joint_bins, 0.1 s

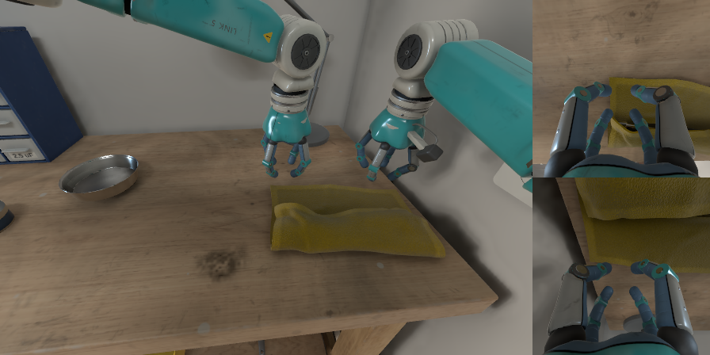R joints 46 0 -7 64 8 -99 -37, 569 -145 71, 15 1 -99, 53 84 9, 40, tips 0 -27 123, 26 0 123, 0 26 123, -26 0 123. L joints 80 14 -89 55 -96 69 27, 544 46 73, 11 3 -99, 85 -53 7, 40, tips 0 27 123, 26 0 123, 0 -27 123, -27 0 123. Torso joints 588. Base. Camera 163 15 318, 80 14 -59, 17 -99 0

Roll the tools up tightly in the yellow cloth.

128 128 128 125 128 131 128 81 128 128 128 128 128 128 128 128 128 128 128 128 127 126 128 125 128 127 126 80 128 128 128 128 128 128 128 128 128 128 128 128 128 128 128 128
